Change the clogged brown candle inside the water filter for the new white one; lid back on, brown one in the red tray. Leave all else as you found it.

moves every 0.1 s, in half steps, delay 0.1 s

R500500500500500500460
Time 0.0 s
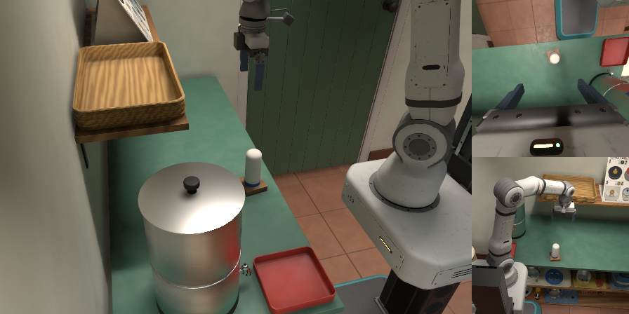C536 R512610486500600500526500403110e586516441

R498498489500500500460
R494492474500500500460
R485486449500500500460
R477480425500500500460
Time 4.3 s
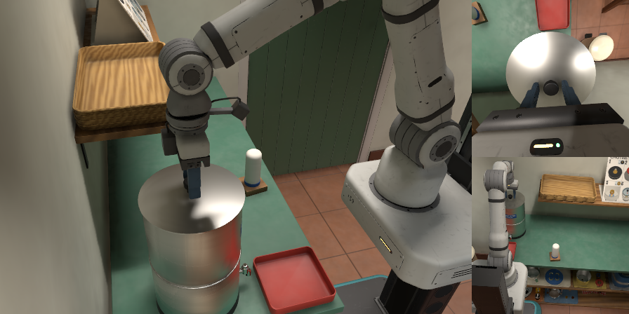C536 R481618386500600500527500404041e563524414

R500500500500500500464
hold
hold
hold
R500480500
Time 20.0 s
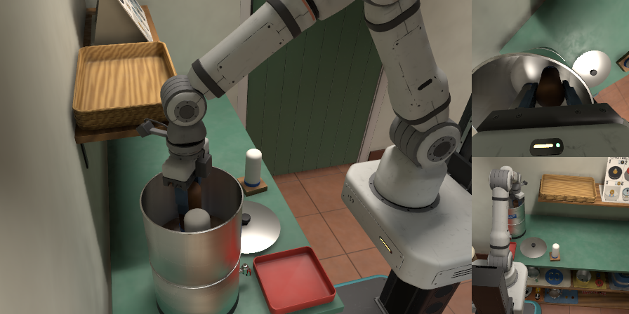C536 R478637396500600500533500594053e555529415

R500498500500522500500
R500498500500540500500
R500500500500562500500
R500500500500586500500
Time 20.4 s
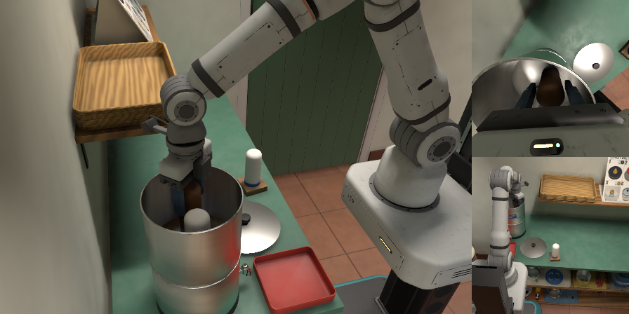C536 R478637396500600500552500585058e555529415

R502500500500606500500
R502500500500616500500
R500500500498618500500
R500500500498618500500
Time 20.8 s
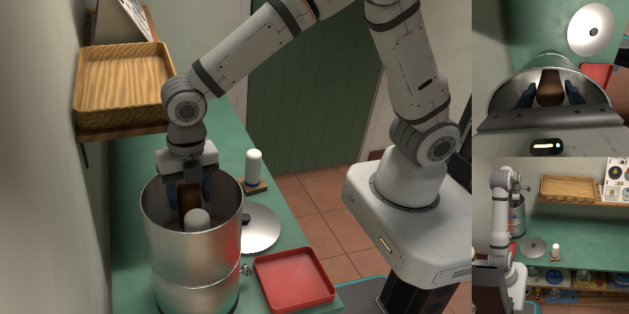C536 R478637396500600500596500528058e555529415

R500498500500618500500
R500498500500618498500
R500500500500618498500
R500502500500618500500
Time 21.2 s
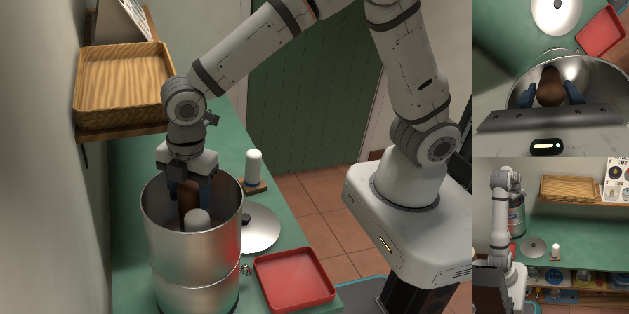C536 R478637396500600500586500449058e555529415

R500500500500618500500
R502498500500618500500
R500498500500618500500
R500500500500618500500
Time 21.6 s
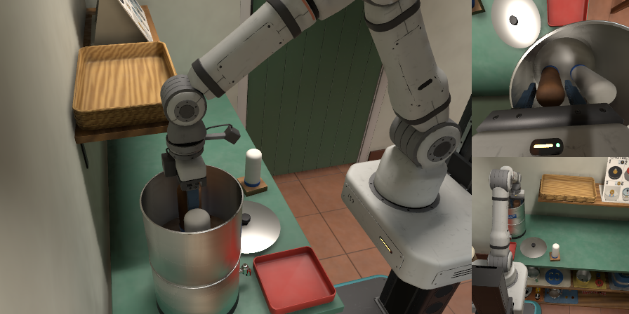C536 R478637396500600500521500402058e555529415

R500500498500618500500
R500500500498618500500
R500500500498618500500
R500500500500618500500
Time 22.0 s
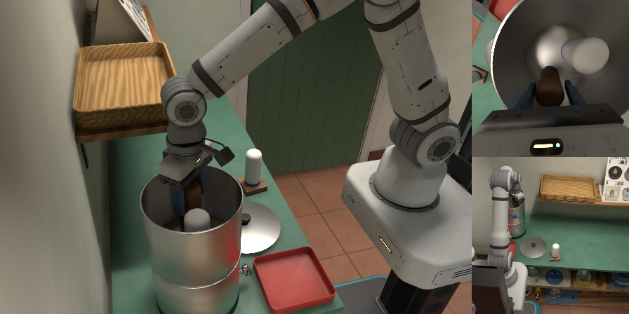C536 R478637396500600500443500418058e555529415

R502500500500618498500
R500498500500618500500
R500498502500618500500
R500500500500618500500
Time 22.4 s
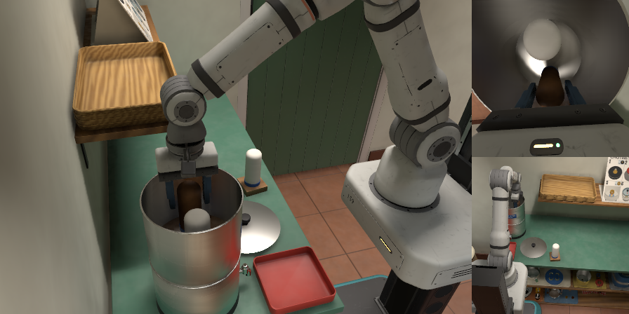C536 R478637396500600500401500486058e555529415

R500500500500618500500
R500500500500618500500
R502498500500612500500
R502500500500588500500
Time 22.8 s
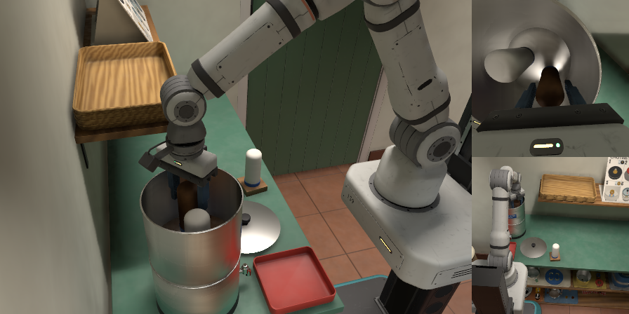C536 R478637396500600500422500563058e555529415

R500500500500558500500
R500500500500528500500
hold
hold
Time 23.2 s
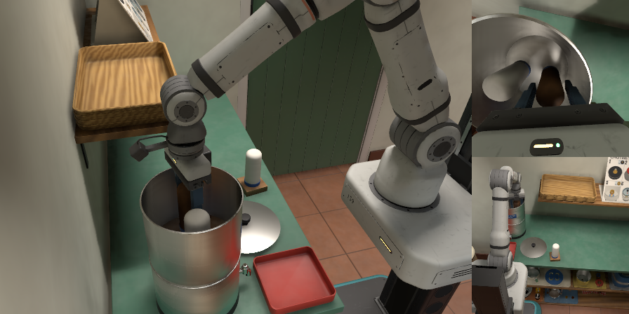C536 R478637396500600500450500586058e555529415

R500500500500498500460
R500500500500496500460
R500498500500490500460
R500498500500480500460
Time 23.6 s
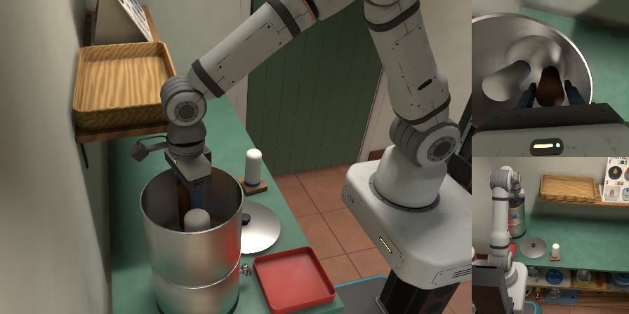C536 R478637396500600500448500586052e555529415

R500498500500458500460
R500498500500438500490
R500498500500414500490
R500498500500398500490
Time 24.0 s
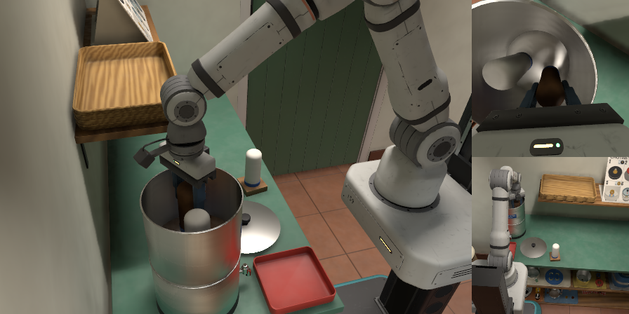C536 R478637396500600500423500564046e555529415

R500498500500388500500
R500498500500386500500
R500498500500386502500
R500498500500386502500
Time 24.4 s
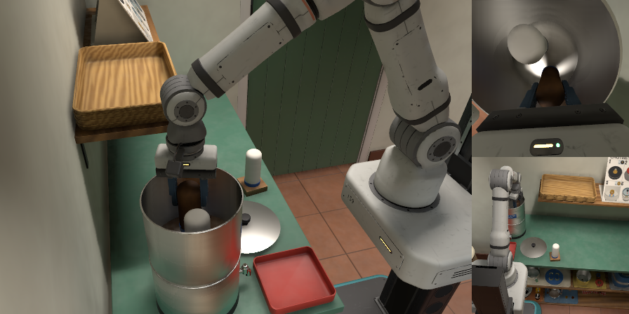C536 R478637396500600500400500492046e555529415

R500498500500386500500
R500498500500386500500
R500500500500386502500
R500500500500386500500
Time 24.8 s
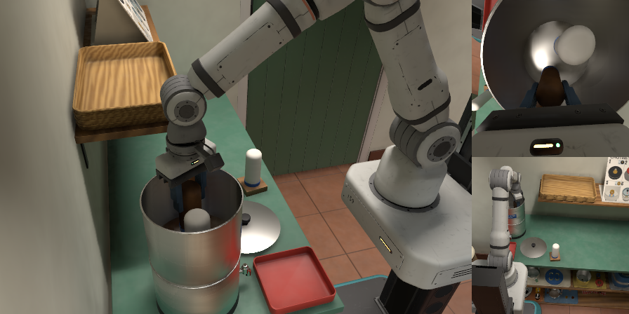C536 R478637396500600500436500424046e555529415

R500500500500386500500
R500500500498386500500
R500500500498386500500
R500500500498386500500
